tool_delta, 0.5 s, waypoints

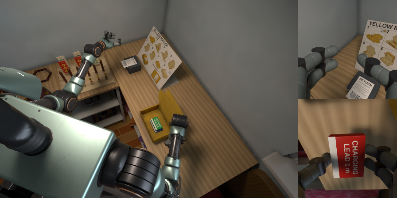R 191 971 251, 5 97 -24, 93 5 37, 45, tips 0 -31 145, 12 32 146, -12 32 147. L -187 727 882, 42 31 85, 87 14 -48, 28, tips 0 23 146, 12 -22 146, -12 -22 146. Base. Camera 1082, 3 86 50, 100 -4 0

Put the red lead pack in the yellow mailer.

R676466460494527495485t500508498i500493499m500493499 L499499500500500500499t500499500i500500500m500501500 B500500500
